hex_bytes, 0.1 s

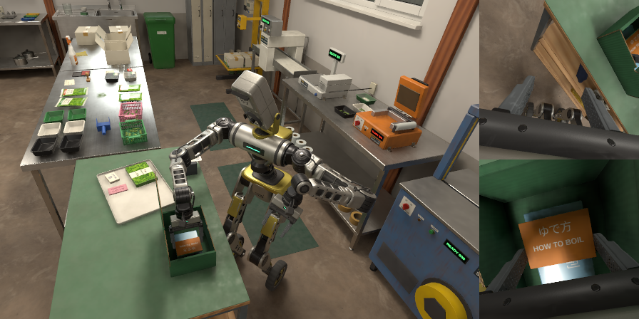R -158 976 782, 9 96 -27, -95 0 -32, 99. L 173 862 770, -38 91 -18, -82 -24 51, 72. Base. Camera 1880, 3 58 81, 100 -5 0

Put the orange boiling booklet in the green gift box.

7ED7FD8488008008001EF800800800800800800587800800800
